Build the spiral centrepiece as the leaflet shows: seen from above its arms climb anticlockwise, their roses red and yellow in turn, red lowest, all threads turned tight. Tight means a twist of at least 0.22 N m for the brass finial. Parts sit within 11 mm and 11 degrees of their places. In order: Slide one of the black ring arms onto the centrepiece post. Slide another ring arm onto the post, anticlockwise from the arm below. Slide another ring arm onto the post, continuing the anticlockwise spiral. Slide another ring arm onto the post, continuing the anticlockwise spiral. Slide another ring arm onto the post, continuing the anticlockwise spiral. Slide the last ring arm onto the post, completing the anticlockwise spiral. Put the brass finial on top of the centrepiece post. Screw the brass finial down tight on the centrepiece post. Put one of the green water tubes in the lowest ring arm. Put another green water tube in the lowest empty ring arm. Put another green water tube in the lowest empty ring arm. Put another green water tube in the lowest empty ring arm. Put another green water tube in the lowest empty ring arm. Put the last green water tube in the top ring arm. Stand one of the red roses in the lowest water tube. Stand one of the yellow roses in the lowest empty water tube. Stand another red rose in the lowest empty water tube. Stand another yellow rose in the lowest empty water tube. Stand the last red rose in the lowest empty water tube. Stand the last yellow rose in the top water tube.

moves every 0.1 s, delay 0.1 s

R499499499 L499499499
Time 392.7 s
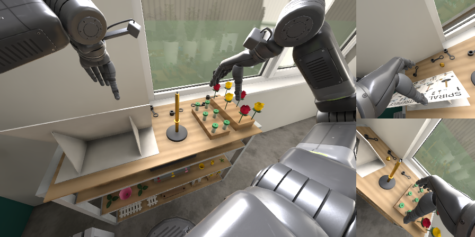C542 R542553346500600500447500585096t515488623i521606624m504606625r487607622l472604602e613553307 L445551343500600500554500416096t515512623i521394624m504394625r487393622l472396602e408522262 E468541

R499496499 L500496499e501505504
R500489498e501492499 L500489498e501509508
R500480498e501483499 L500480498e503508510
R499473498e501476498 L499474498e506505511
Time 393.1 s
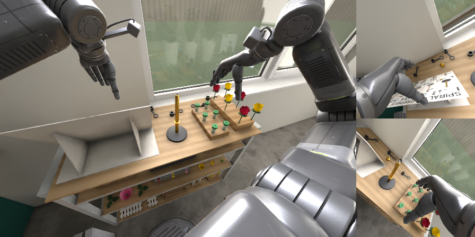C542 R542552346500600500447500585096t515488623i521606624m504606625r487607622l472604602e613554307 L445551343500600500554500416096t515512623i521394624m504394625r487393622l472396602e408525264 E468541

R499474499e501475498 L499475499e507500509
R499477499e502478498 L499478499e506497508
R499480500e502480498 L499481499e506496507
R499480500e501480498 L499481500e507498508
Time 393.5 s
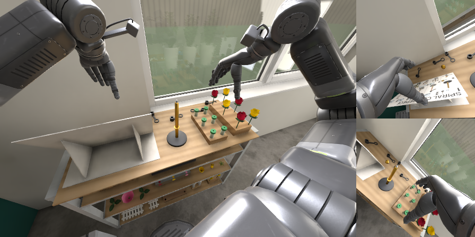C541 R541551348500600500447500585096t515488623i521606624m504606625r487607622l472604602e612553308 L444550345500600500554500416096t515512623i521394624m504394625r487393622l472396602e409535269 E468541

R499483499e502483498 L499484500e507502508
R499491499e501491499 Le507508509
hold
hold
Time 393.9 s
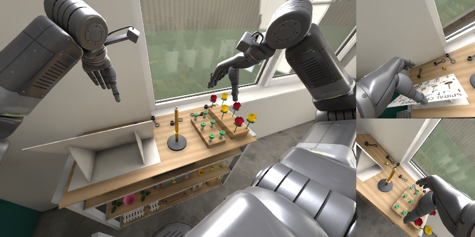C541 R540554349500600500447500585096t515488623i521606624m504606625r487607622l472604602e612553308 L443552346500600500554500416096t515512623i521394624m504394625r487393622l472396602e411543273 E468541

hold
hold
L499498498
B500500498
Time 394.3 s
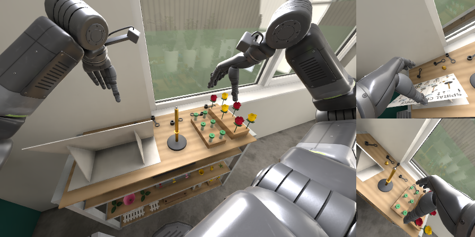C541 R540553349500600500447500585096t515488623i521606624m504606625r487607622l472604602e612552308 L443552346500600500554500416096t515512623i521394624m504394625r487393622l472396602e411544273 E468541

B501501491
B503501480
B505502468
B506502457
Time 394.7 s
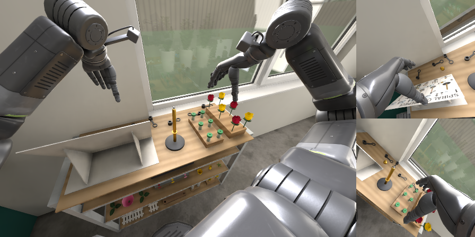C541 R540553349500600500447500585096t515488623i521606624m504606625r487607622l472604602e611552310 L443552346500600500554500416096t515512623i521394624m504394625r487393622l472396602e410543272 E468541

R499499499 B507503449
B508503440
B510503432
B510503426
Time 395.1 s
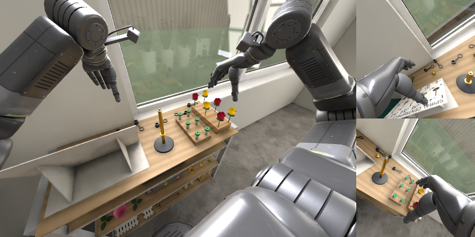C541 R540553349500600500447500585096t515488623i521606624m504606625r487607622l472604602e610553311 L443552346500600500554500416096t515512623i521394624m504394625r487393622l472396602e410543270 E468541

B511504422
B511504419
B512504417
B511504419
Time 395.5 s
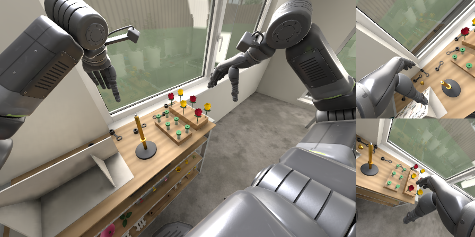C541 R540553349500600500447500585096t515488623i521606624m504606625r487607622l472604602e610553311 L443552346500600500554500416096t515512623i521394624m504394625r487393622l472396602e410543270 E468541

B511504420
B511504424
B510503430
B509503436
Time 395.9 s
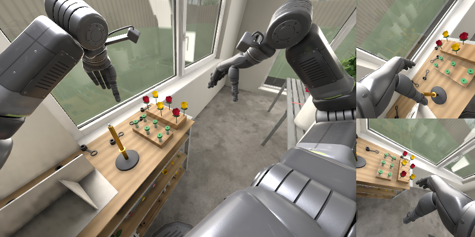C541 R540553349500600500447500585096t515488623i521606624m504606625r487607622l472604602e610553311 L443552346500600500554500416096t515512623i521394624m504394625r487393622l472396602e410543270 E468541

B508503445
B506503454
B505502464
B503501475
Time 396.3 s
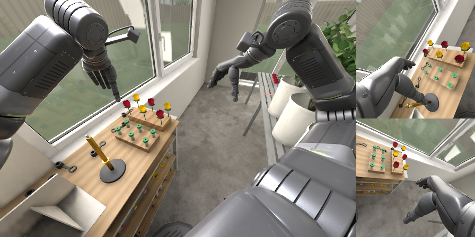C541 R540553349500600500447500585096t515488623i521606624m504606625r487607622l472604602e611553309 L443552346500600500554500416096t515512623i521394624m504394625r487393622l472396602e411543271 E468541

B502500486
hold
hold
hold
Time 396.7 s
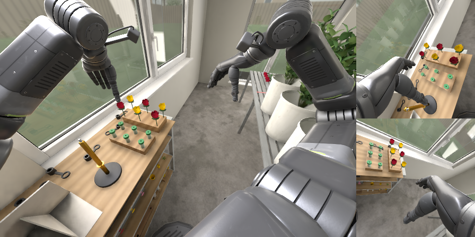C541 R540553349500600500447500585096t515488623i521606624m504606625r487607622l472604602e612553308 L443552346500600500554500416096t515512623i521394624m504394625r487393622l472396602e411543273 E468541

hold
E508501
E530503
E563506
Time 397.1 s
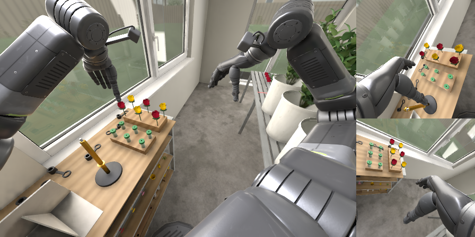C541 R542553348500600500448500585096t515488623i521606624m504606625r487607622l472604602e613552307 L445552346500600500553500415096t515512623i521394624m504394625r487393622l472396602e412543274 E469541

E597508
E622511
E634512
E629511
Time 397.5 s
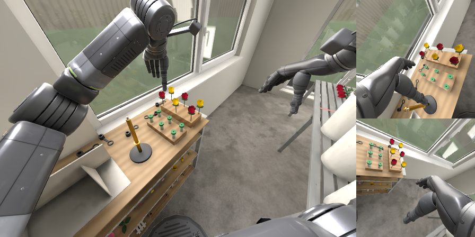C543 R585552323500600500485500599096t515488623i521606624m504606625r487607622l472604602e634552258 L495551359500600500516500401096t515512623i521394624m504394625r487393622l472396602e436543305 E491543

E608509
E574506
hold
hold
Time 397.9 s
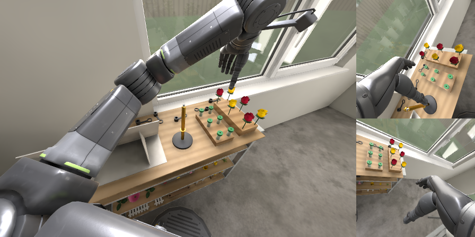C545 R617552279500600500528500596096t515488623i521606624m504606625r487607622l472604602e634551199 L550550350500600500472500404096t515512623i521394624m504394625r487393622l472396602e475542326 E516545

hold
hold
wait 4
Li501500500r500511501l500502501
Li502500500m501500500r500542494l502524507
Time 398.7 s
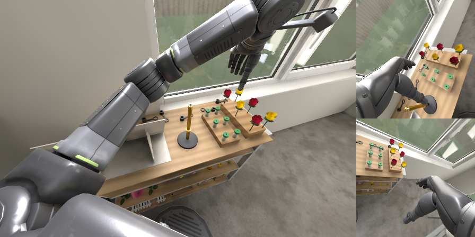C545 R619552275500600500531500595096t515488623i521606624m504606625r487607622l472604602e633551194 L555550348500600500469500405096t515512623i521394624m504394625r487393622l472396602e478542327 E518545

Lm502500500r502564467l506554496
Li502500500r503552448l507562468
Lr502524454l504539454
Lr501504475l502512462
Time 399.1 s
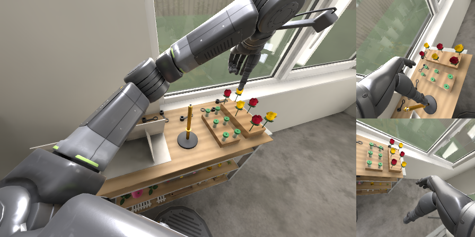C545 R619552275500600500531500595096t515488623i521606624m504606625r487607622l472604602e633551194 L555550348500600500469500405096t515512623i523395624m506394625r490460582l478458588e478542327 E518545

hold
Lr500500498
L497496500500501500500r500500498l500500498
L495492500500502500500e496492500
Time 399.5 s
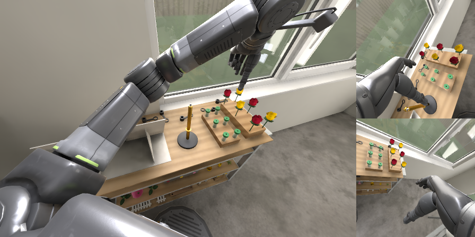C545 R619552275500600500531500595096t515488623i521606624m504606625r487607622l472604602e633551194 L555550348500600500469500405096t515512623i524395624m506394625r490460567l479461561e478542327 E518545

L488492502499506501500e486490503
L479496504498511502500i500502501e475492507
L471501506497515502500t500494501i500509501m500506500e464496510
L466507507496518502500t500489501i500514501m500512500e459499510
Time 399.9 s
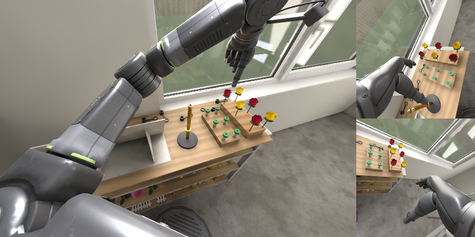C545 R619552275500600500531500595096t515488623i521606624m504606625r487607622l472604602e633551194 L549548349498600499459498409096t515512623i524396625m506394625r490460566l478461560e472539328 E518545

L464512508496519503500t500489501i500512500m500512500
L464515508496520503500t500487500i500510499m500512500
L466515507496520503500t500487500i500511500m500512500
L465516507496520503500t500487500i500512500m500512500
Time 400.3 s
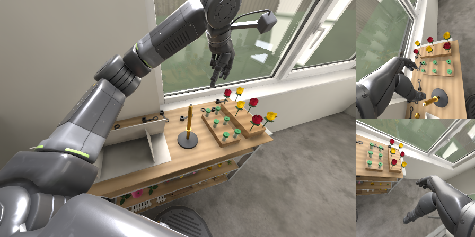C545 R619551275500600500531500595096t515488623i521606624m504606625r487607622l472604602e633551194 L535553352493600494436491424072t515497624i524412625m506409625r490460566l478461560e456542332 E518545

L465515506496519503500t500487500i500512500m500512500
L464516506496519503500t500490500i500505500m500511500
L464516506496519503500t500497500i500504500m500505500
L464516506496520503500t500498500m501504500
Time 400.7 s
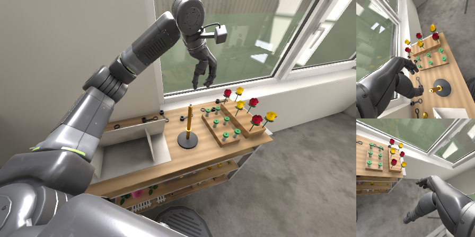C545 R619551275500600500531500595096t515488623i521606624m504606625r487607622l472604602e633551194 L521560354486599492418484445044t515483624i524424625m506424625r490460566l478461560e444549333 E518545

L464516505497520503500
L465516504497520504500t500490499i499505500m500506499r500499498l501500498
L465516504496520504500t500499500i500501500m500501500r500499500l501500500e479508496
L465516504496519503500t500499500i500499500m500499500
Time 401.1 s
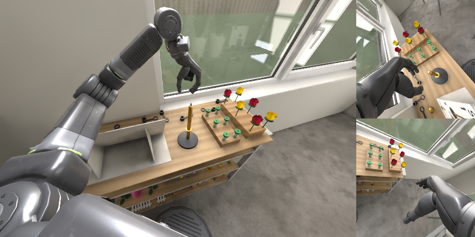C545 R619551275500600500531500595096t515488623i521606624m504606625r487607622l472604602e633551194 L507567356479598492407478471036t515479624i523427625m506428625r490460565l479461559e434555332 E518545

L464517504496519503500t500503500r500500501
L464516503496520503500i500499500
L464516503496520503500t500501500e481502494
L464516503497519503500e481499494
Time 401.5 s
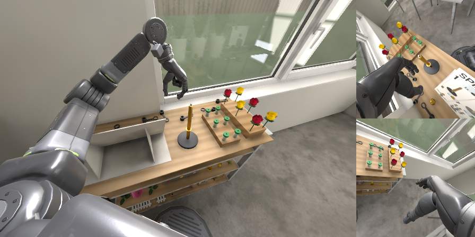C545 R619551275500600500531500595096t515488623i521606624m504606625r487607622l472604602e633551194 L493574358473596493404473499040t515480624i524426625m507426625r490460566l479461560e426559330 E518545

L465516502497519503500e480496493
L465517501496520504500e483494494
L464516501496520504500e484493494
L464515501497520503500e483492493
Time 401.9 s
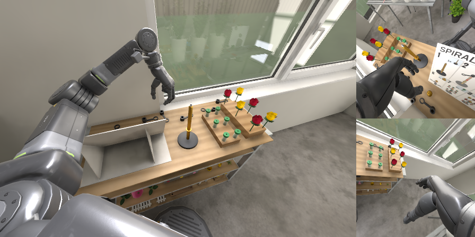C545 R619552275500600500531500595096t515488623i521606624m504606625r487607622l472604602e633551194 L478581359467594497409469527040t515481624i524426625m507426625r490460566l479461560e418558327 E518545

L464516500496519503500e484491493
L465516500496519503500e485489493
L465516500496520503500e487493493
L464517500497520503500e487494494
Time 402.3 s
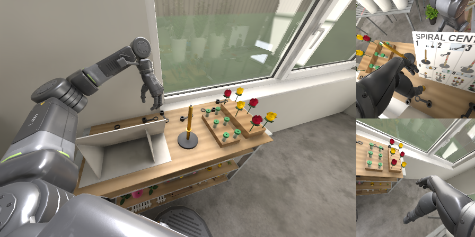C545 R619552275500600500531500595096t515488623i521606624m504606625r487607622l472604602e634551194 L464588360463593501421468552040t515481624i524426625m507426625r490460566l479461560e411554324 E518545

L465516499497520503500e487493493
Re500501500 L464517498496520503500e488491492
Re500498500 L464514498496520503500e489489492
L464517498496519504500e489492492
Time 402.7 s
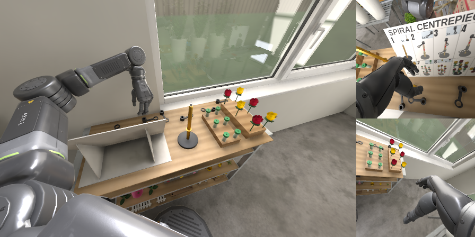C545 R619551275500600500531500595096t515488623i521606624m504606625r487607622l472604602e634551194 L449595359460591508440468574040t515481624i524426625m507426625r490460566l479461560e406551321 E518545

L465516497497519504500e489493492
L465516497497520503500e488498492
L465515497497520503500e488496491
L464516497496520503500e488499491
